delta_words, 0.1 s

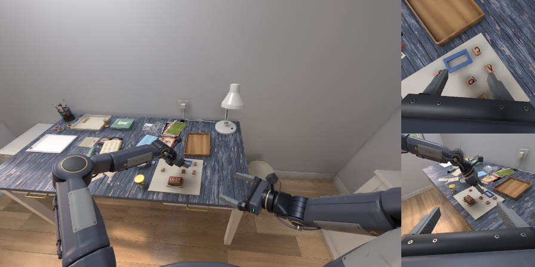R 114 525 319, -75 33 57, 62 6 78, 110. L -104 706 580, 36 86 37, 72 0 -69, 76. Camera 795, 0 65 76, 100 0 0

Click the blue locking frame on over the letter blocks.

R right 0 tipaway 0 L right 7 down 15 away 33 ccw 19
